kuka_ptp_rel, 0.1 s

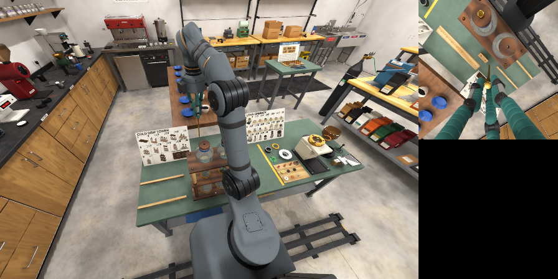R joints 3 -19 18 59 -45 124 -118, 561 80 649, 5 -2 -100, -100 0 -5, 17. Torso joints 980. Base. Camera 17 150 1054, 66 -16 -73, -23 -97 0

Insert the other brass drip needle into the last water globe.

PTP_REL {A1 -0.78, A2 0.48, A3 -2.40, A4 -1.04, A5 -5.05, A6 6.33, A7 -4.36}
GRIP(8.7)
